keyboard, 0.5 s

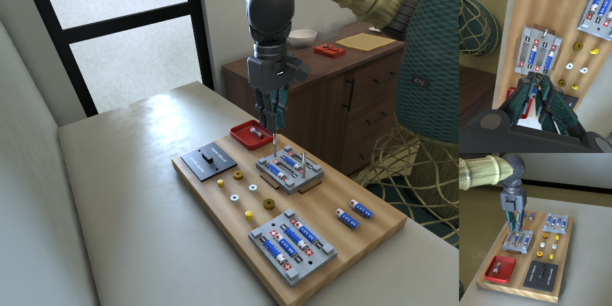R 58 344 572, -1 100 -1, -85 -1 -52, 12. Camera 504, -7 60 80, 99 11 0

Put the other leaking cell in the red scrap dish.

> a49 f18 w93 x4
